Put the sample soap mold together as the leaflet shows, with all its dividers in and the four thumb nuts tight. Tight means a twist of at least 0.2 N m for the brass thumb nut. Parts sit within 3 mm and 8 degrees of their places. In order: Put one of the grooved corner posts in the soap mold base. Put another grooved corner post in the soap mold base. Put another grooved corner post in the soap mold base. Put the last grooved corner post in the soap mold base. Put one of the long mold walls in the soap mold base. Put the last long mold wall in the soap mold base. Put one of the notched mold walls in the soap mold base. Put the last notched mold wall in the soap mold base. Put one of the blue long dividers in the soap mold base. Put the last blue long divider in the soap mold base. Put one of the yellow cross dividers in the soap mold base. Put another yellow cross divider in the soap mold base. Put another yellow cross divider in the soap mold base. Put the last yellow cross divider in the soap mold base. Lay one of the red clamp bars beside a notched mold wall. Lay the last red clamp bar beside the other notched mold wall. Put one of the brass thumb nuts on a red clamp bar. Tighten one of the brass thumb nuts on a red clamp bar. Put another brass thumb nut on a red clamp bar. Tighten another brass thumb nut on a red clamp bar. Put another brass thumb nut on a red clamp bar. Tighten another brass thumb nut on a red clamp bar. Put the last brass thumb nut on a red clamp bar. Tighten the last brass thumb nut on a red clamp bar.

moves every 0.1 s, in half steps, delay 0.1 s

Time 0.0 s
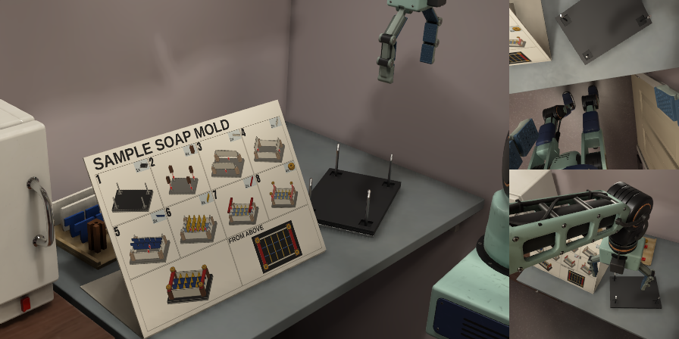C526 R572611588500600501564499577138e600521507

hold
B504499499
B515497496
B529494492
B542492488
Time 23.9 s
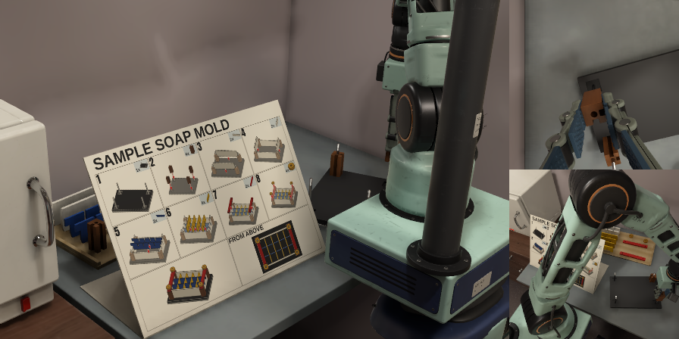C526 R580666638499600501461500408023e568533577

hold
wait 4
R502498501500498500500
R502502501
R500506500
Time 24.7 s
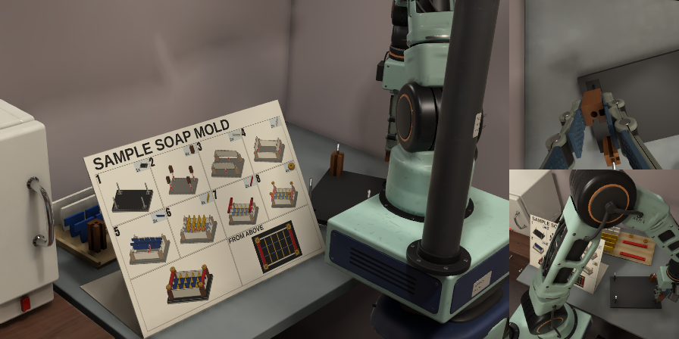C526 R580666638499600500461500408023e568533577

R501510498
R501512498
R501512498
R502512501
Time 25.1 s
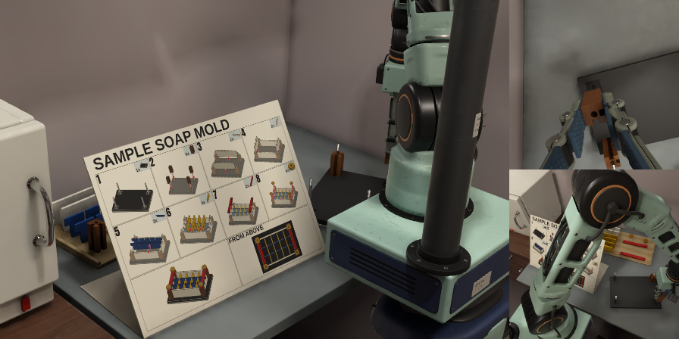C526 R580667638499600501462500408023e568534578

R502512501
R503512499
R501512498
R501512498
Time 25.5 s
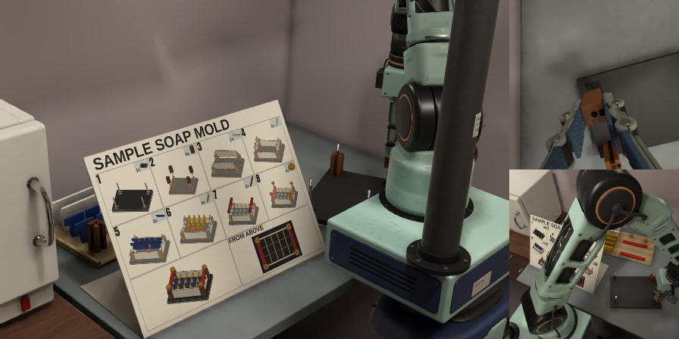C526 R580670638499600500462500408023e568535580

R503512499
R503512499
R503512499
R503512499
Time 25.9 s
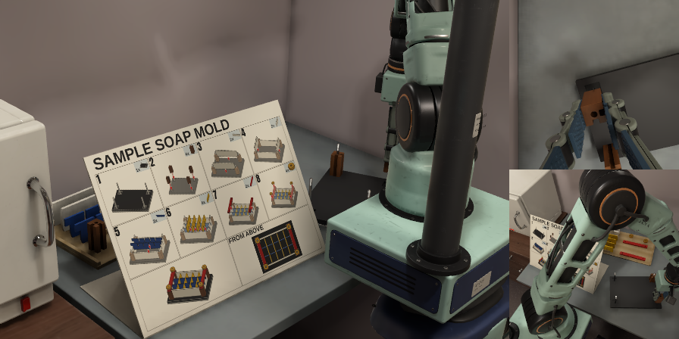C526 R580672638499600501462500408023e568536581

R503512499
R503512499
R503512499
R503512499
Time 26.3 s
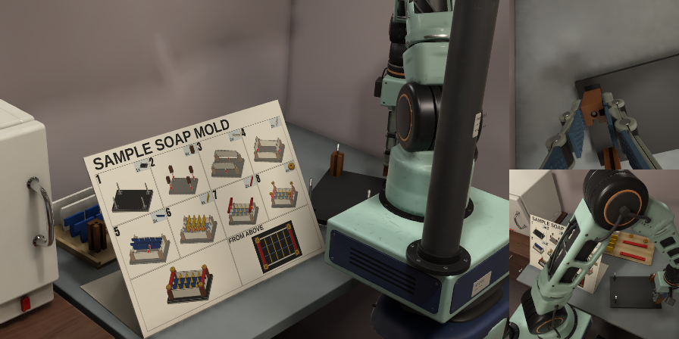C526 R580675638499600500462500408023e568537583

R503512499
R503512499
R503514499
R503512499
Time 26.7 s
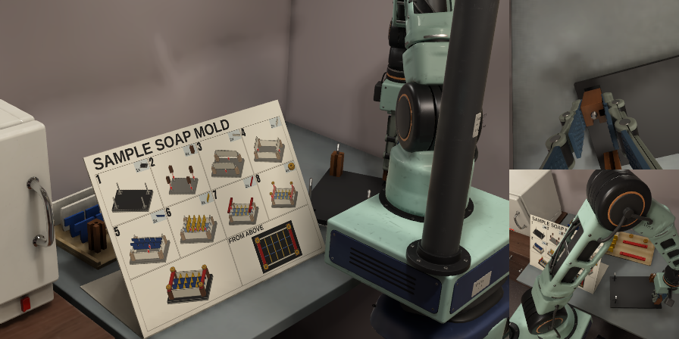C526 R580677638499600500462500408023e568538585

R503512499
R503512499
R503512499
R503512499
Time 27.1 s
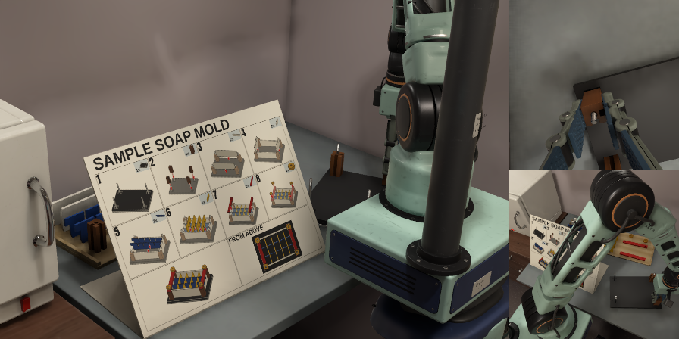C526 R580680638499600500462500408023e568540586

R500500500
R503500499
hold
hold
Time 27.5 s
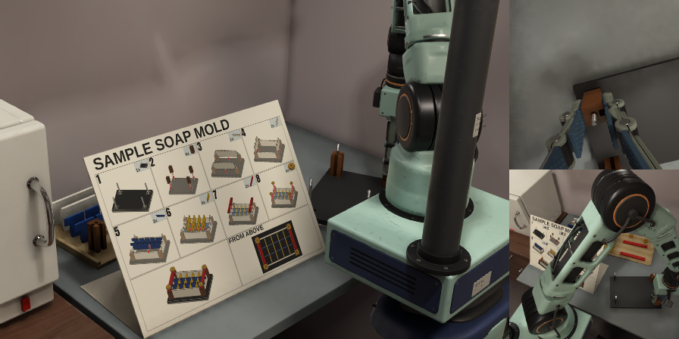C526 R580680638499600500462500408023e568540587

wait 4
R503498499500502500500
R505502498
R505506498
R504510497
R503500499
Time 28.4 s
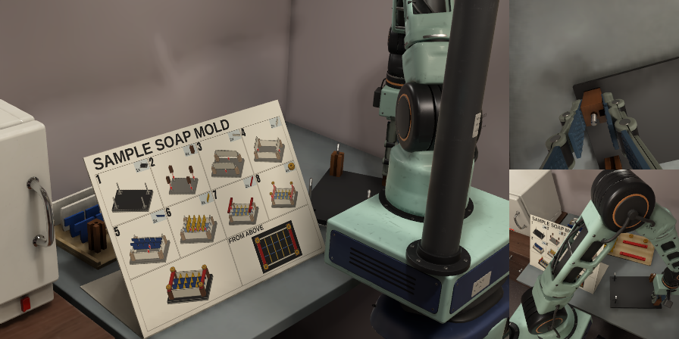C526 R580680638499600501461500408023e568540587

hold
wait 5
R505498498
R505500498
R505504498
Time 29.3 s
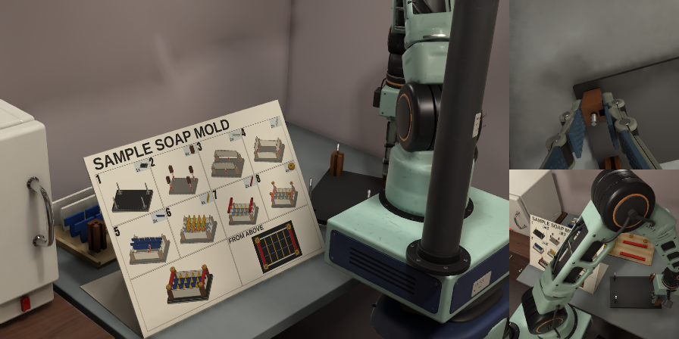C526 R580680638499600500461500408023e568540587

R505510498
R500500500
R503500499
hold
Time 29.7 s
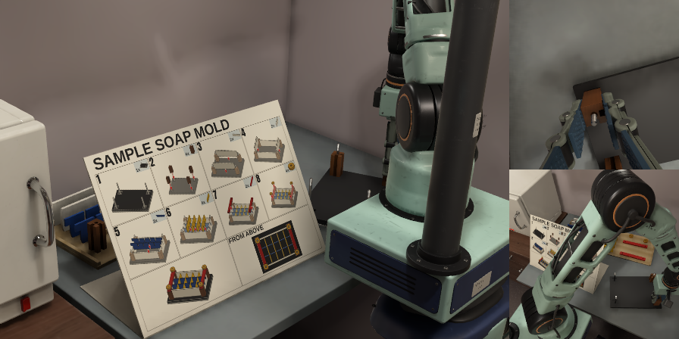C526 R580680638499600500461500408023e568540587

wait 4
R504498500
hold
R504500500
R504506500
R504510500
R502500501
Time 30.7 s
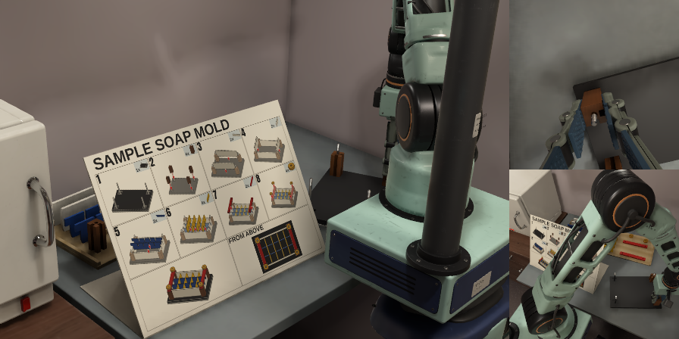C526 R580680638499600500461500408023e568540587

R503500499
hold
hold
hold
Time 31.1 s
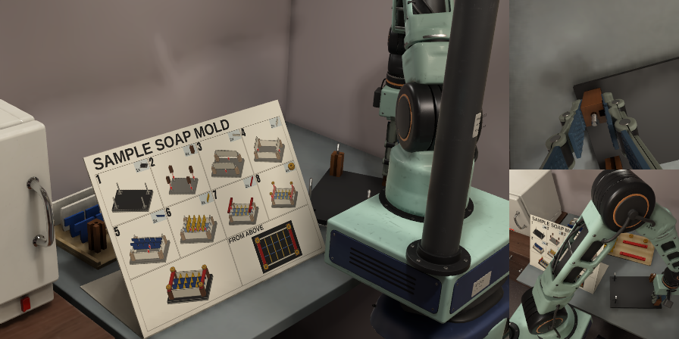C526 R580680638499600500461500408023e568540587

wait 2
R504498500
R503498499
R503502499
R503506499
R503510499
R503512499
R503508499
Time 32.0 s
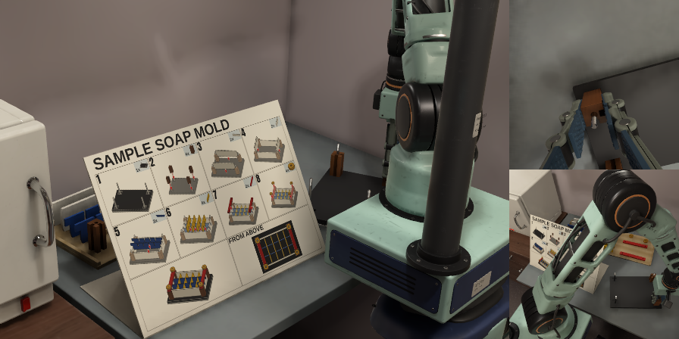C526 R580682638499600500461500408023e568541588

R500500500
R502500501
hold
hold
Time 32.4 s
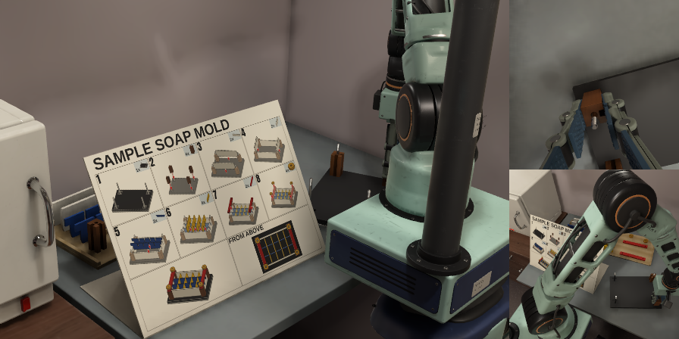C526 R580682638499600500461500408023e568541588

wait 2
R503500499500500500514
R503500499500500500510
R502500501
hold
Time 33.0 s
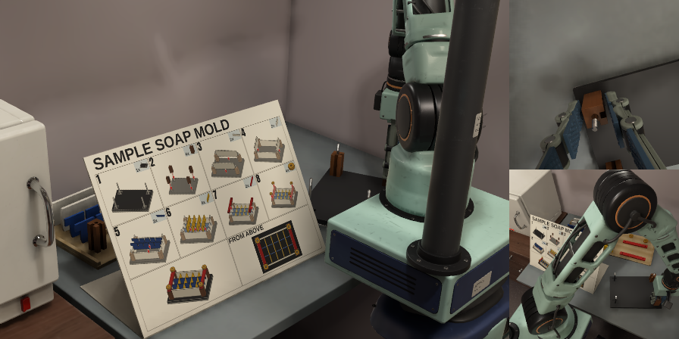C526 R581682638499600500461500408033e568541588

R499496502
R500480500
R501460498
R500434500500502500500
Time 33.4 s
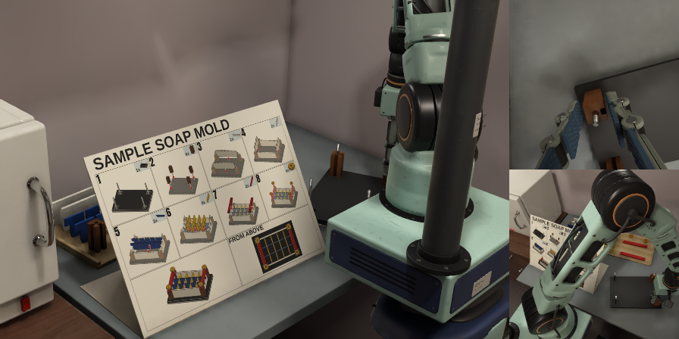C526 R581679638499600500461500408033e568540587

R496420500500500500516
R482436500500492500500
R460462501498480499500
R426484503498464499500
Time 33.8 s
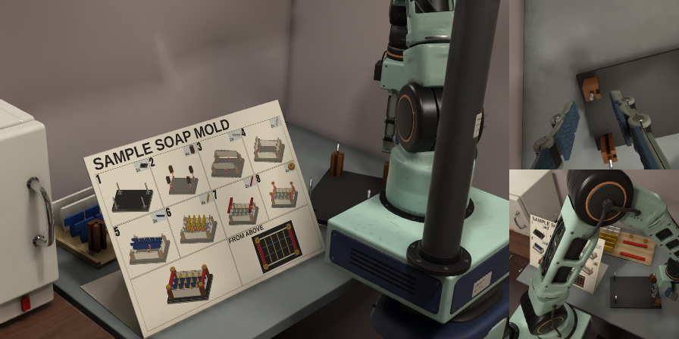C526 R578664638499600501464501407049e567533577

R396498500500448500500
R381500495500440500500
R374500490500438500500
R372500486500436500500
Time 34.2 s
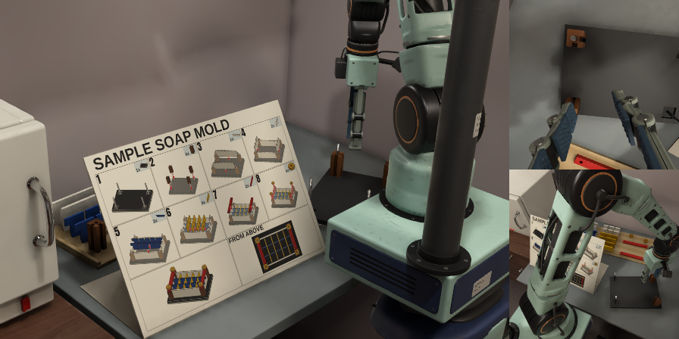C526 R555663637500600500504500400049e561532574

R373500483499436502500
R376500477499436502500
R377502471499438502500e471508502
R377500466500436500500e471510502
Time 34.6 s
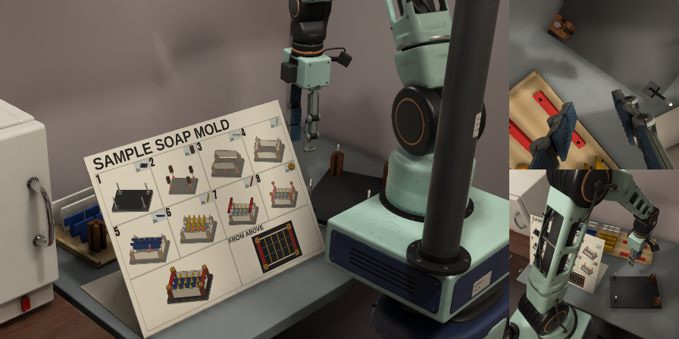C526 R527663633500600500551500414049e553533573

R378500463500436500500
R381500457499438502500
R383500454499438502500
R383500447501436503500
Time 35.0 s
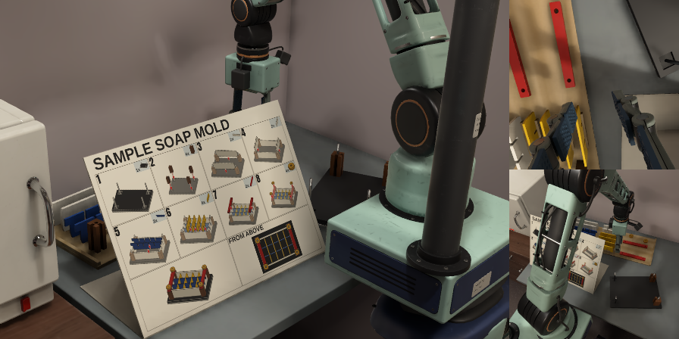C526 R500663623501600500585499448049e545536573

R388502443501438503500
R388500437499436502500
R394500435499436502500
R395500431499438502500
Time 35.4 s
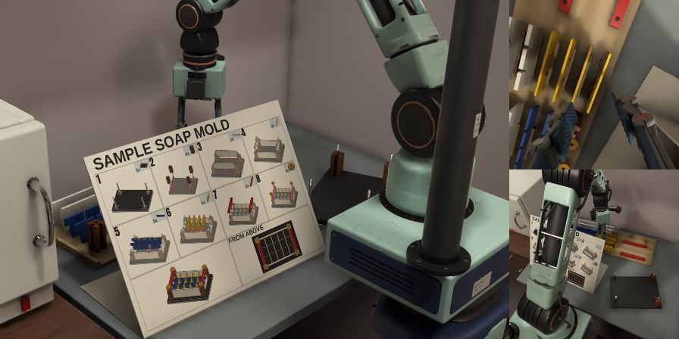C526 R475663610500600500600500495049e535540572

R398500426500438500500
R402500426500440500500e456526495
R413500431499446502500e461526497
R441500450499462502500
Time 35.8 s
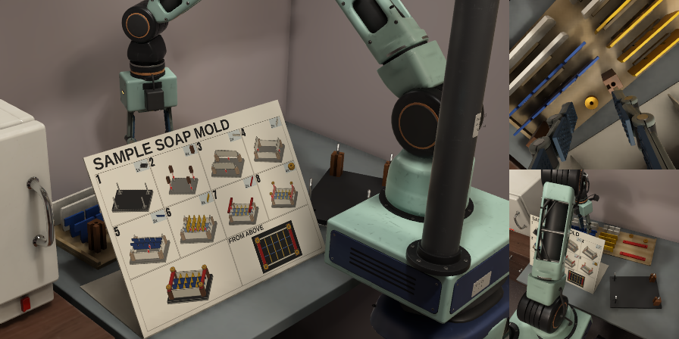C526 R453663594501600500591499541049e524546571

R466502469501476503500
R484500486501488503500
R495500496
hold
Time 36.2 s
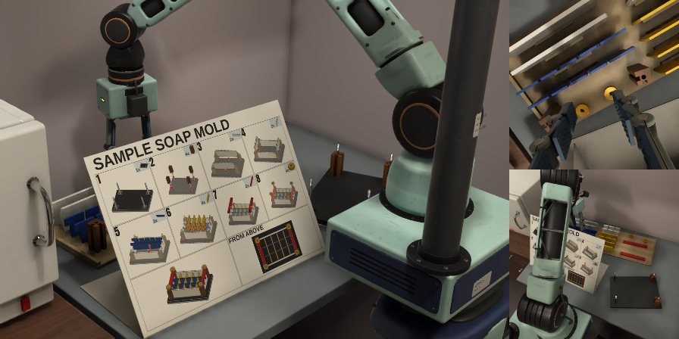C526 R446663588500600501583500555049e520548569

hold
R497486496500512500483
R491474491500528500500
R480478482500550500500
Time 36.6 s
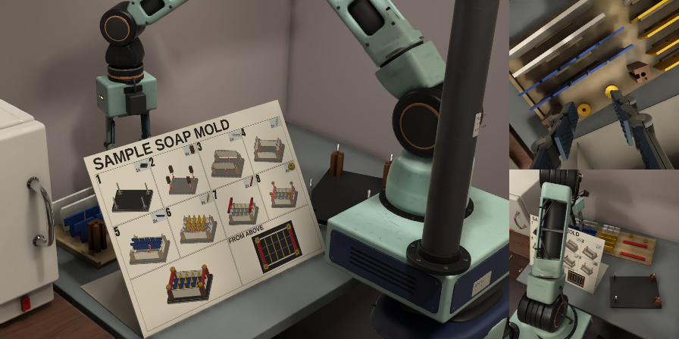C526 R446661587500600501587500549042e520548569

R470492475500572500500
R463500465500588500500
R461500462500598500500
R462498464500596500500
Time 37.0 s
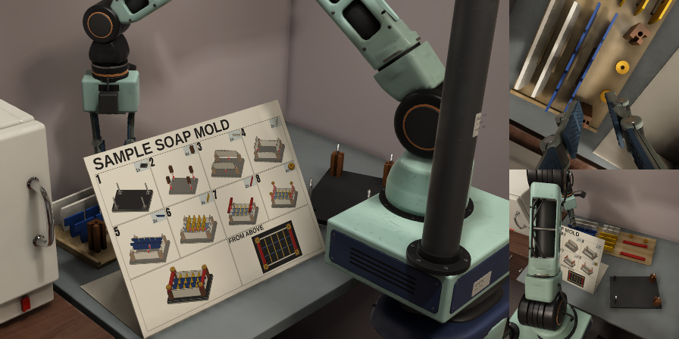C526 R439659581500600500600500493032e515548562

R467500471500582500500
R479502479500558500500e483508483
R488500488500534500500
R494500495500516500500
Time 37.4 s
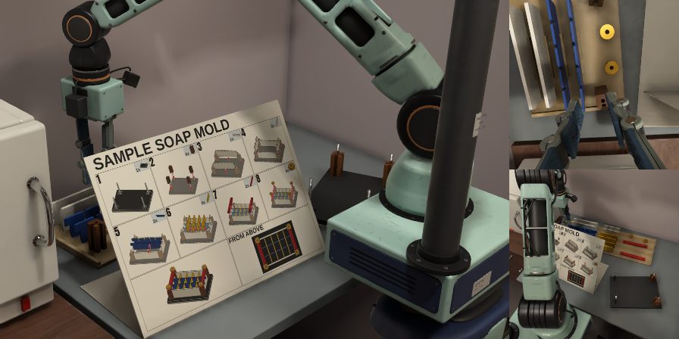C526 R433659575500600500582500443032e509551555

hold
R500500500
hold
hold
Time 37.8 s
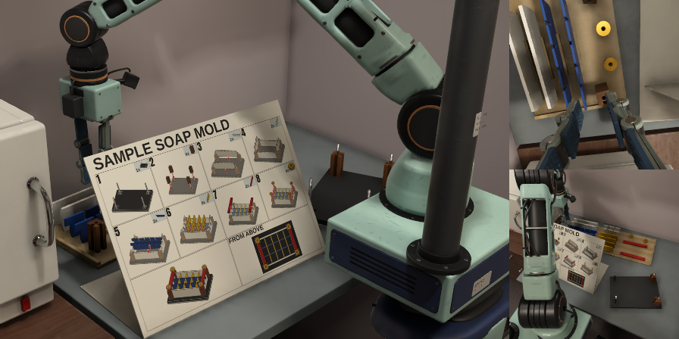C526 R432659574500600500580500440032e508551555

hold
B498502500
B494507500
B490511500
B491510500
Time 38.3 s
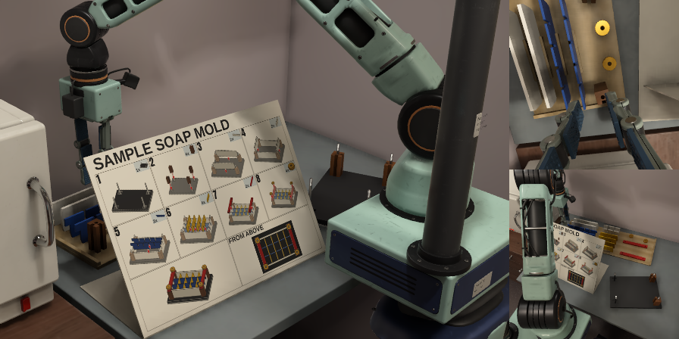C526 R432659573500600500580500440032e509551553

hold
hold
hold
hold
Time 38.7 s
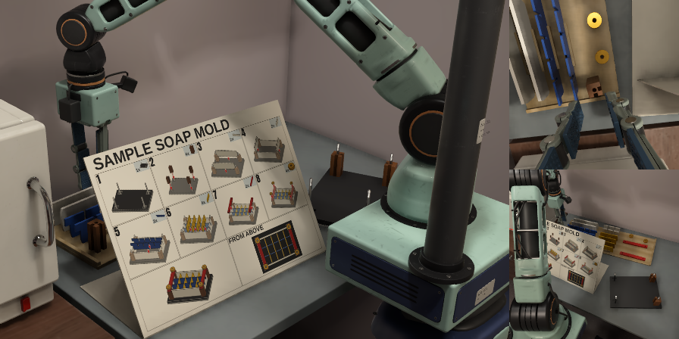C526 R432659569500600500580500440032e508551549

hold
R501534498
R500564496502498501500
R500564496
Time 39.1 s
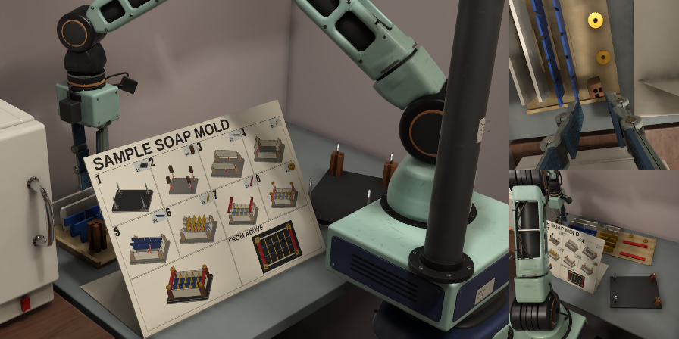C526 R432662569500600500580500440032e507552550

R501542498
R502522501
hold
hold
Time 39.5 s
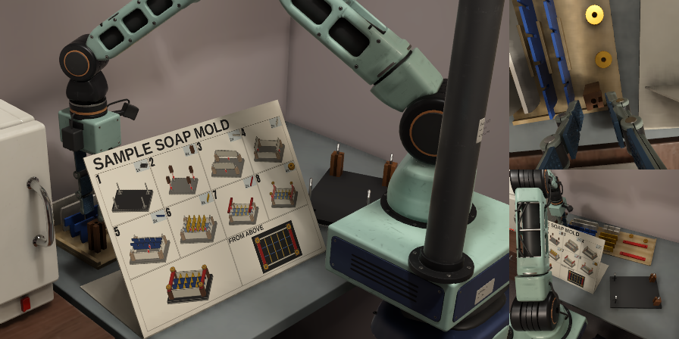C526 R432672569500600501580500441032e504556550

hold
R500508500
R500522500
R500536500
R499544502
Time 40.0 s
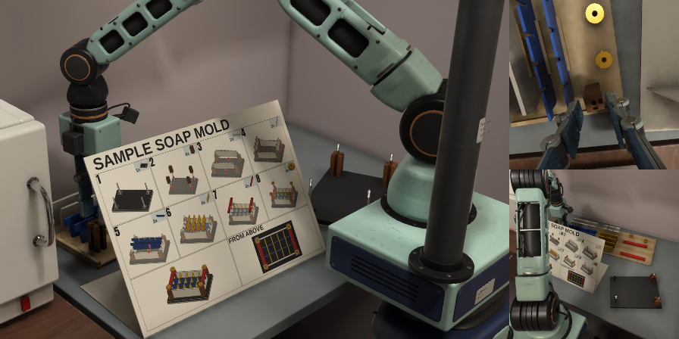C526 R432675569500600501580500441032e504557550

R500538500
R498524499
R500512500
R500504500
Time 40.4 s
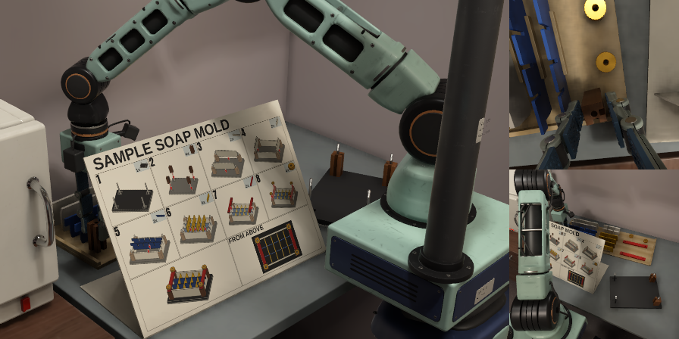C526 R432682569500600501580500441032e501561551

hold
R500500500499500502480
hold
hold
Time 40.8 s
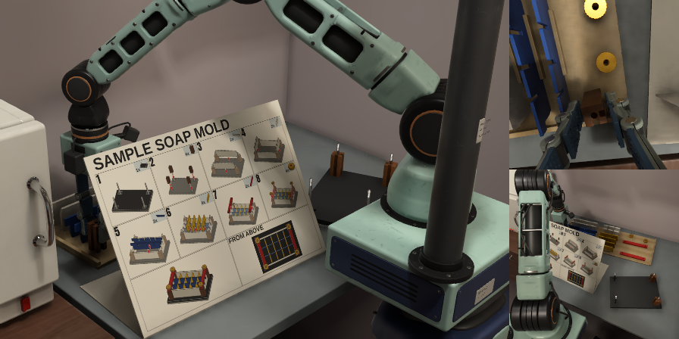C526 R432683569499600500580501441032e501561551

hold
hold
hold
hold
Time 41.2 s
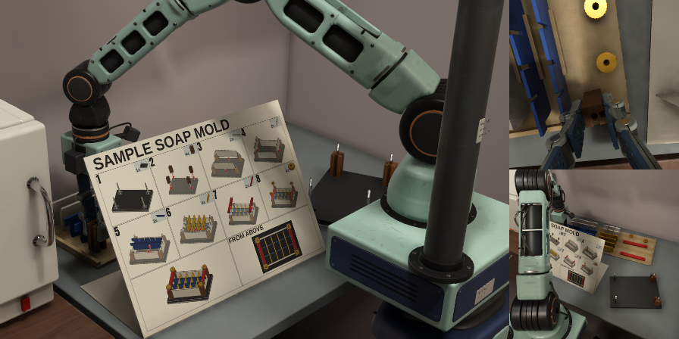C526 R432683569499600500580501441023e501561551

hold
R500482500
R500462500
R500434500
R502416501
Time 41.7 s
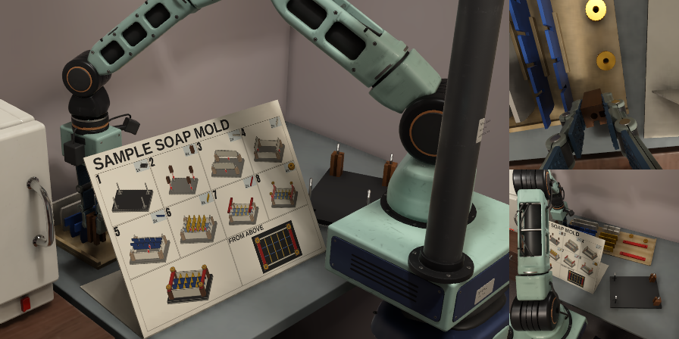C526 R432677569499600500580501441023e502559551

R510408511498494499500
R522416528498486499500
R543440553499474497500
R564466576501464498500e551472542
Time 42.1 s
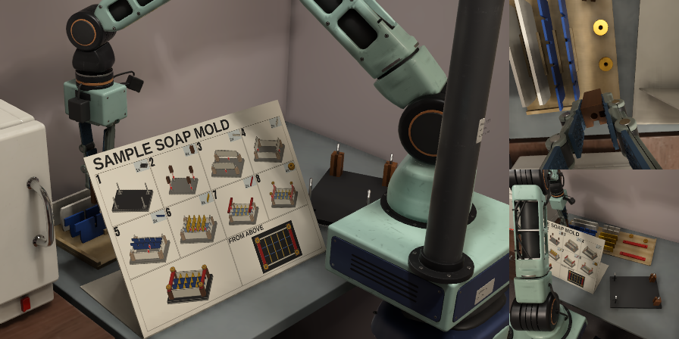C526 R436658573499600500585501447023e510549550

R573486589500458500500
R579496595498456499500
R583500592498454499500
R584500590501454498500
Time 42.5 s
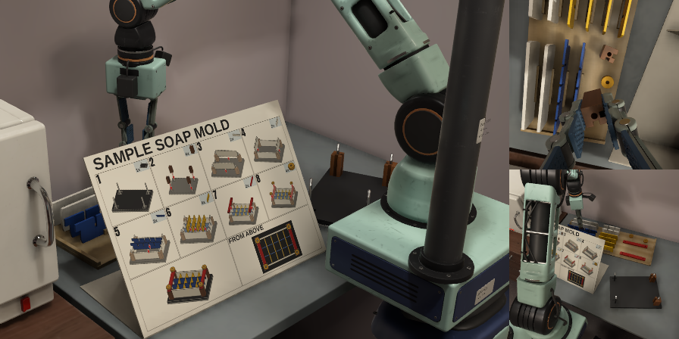C526 R452655593499600500597501477023e522544560

R586500589501454498500
R588500585501454498500
R593500584500454500500
R598498579500454500500
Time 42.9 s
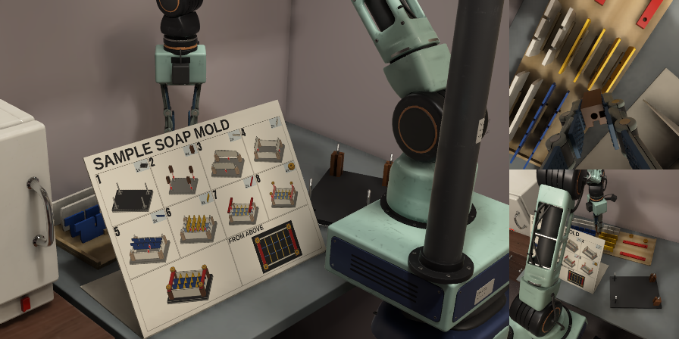C526 R471655613500600500599500512023e533542569

R601500572500454500500
R603500564501454498500e564494528
R610500552501454498500e568490521
R616500535500454500500
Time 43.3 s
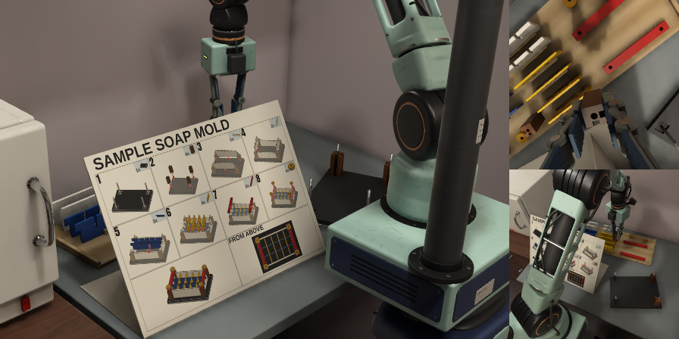C526 R494655628500600500589500546023e546540576

R619500505500454500500
R615498477499454497500
R601498444499454497500
R585500418498454499500
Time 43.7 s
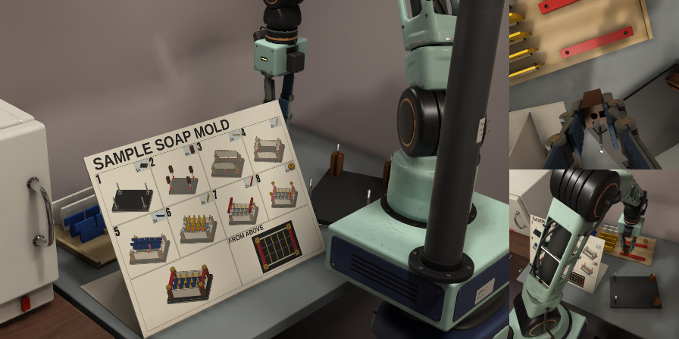C526 R519655628500600500568500574023e561534573

R566500407498456499500
R545500413499464497500
R526508439499476497500
R511516468498486499500
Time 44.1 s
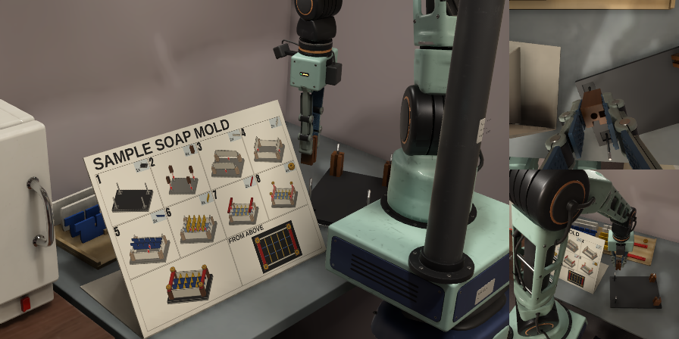C526 R533656609501600501542499591023e569526557

R503522488
R500526496
R500518500
hold
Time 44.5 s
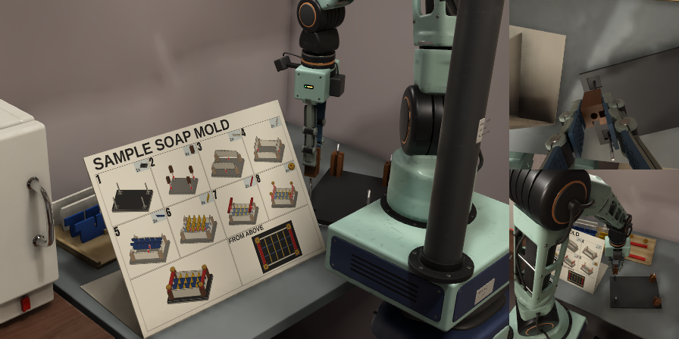C526 R534661606501600500539500592023e569526558

hold
hold
R498502499
R498506499
R500508500
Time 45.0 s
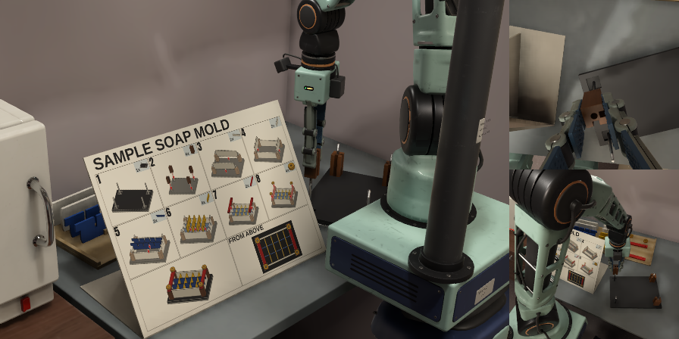C526 R534661606501600500539500592023e568526559

R500510500
R500510500
R500510500
R500512500
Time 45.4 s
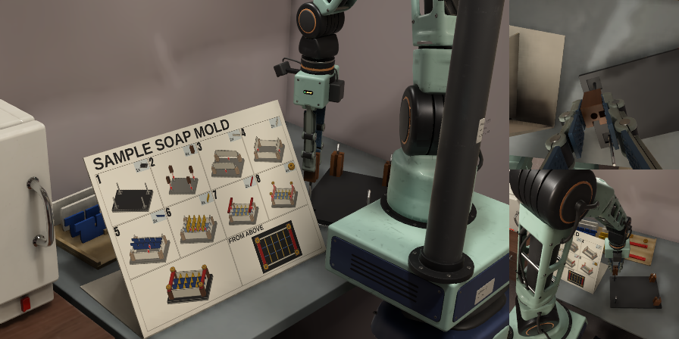C526 R534663606501600500539500592023e568527560

R500512500
R500512500499500502500
R500510500
R502510501
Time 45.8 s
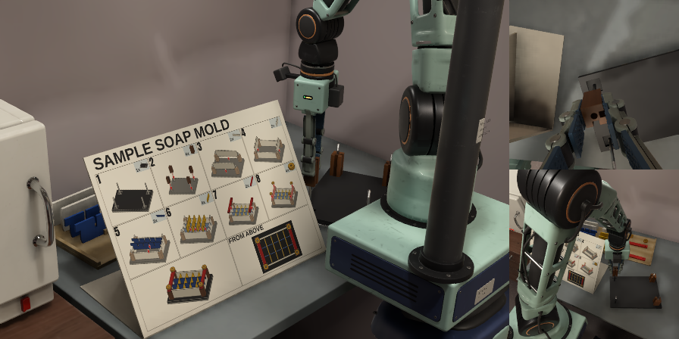C526 R533666606500600500539500592023e568528563

R500512500
R500512500
R500510500
R500510500
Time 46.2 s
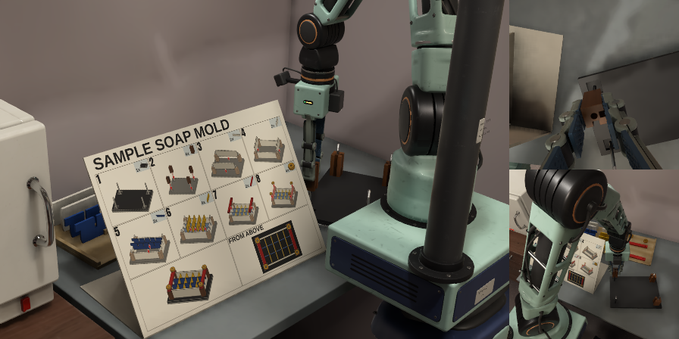C526 R534668606500600500539500592023e568529565

R501512498
R501512498
R500510500
R500510500
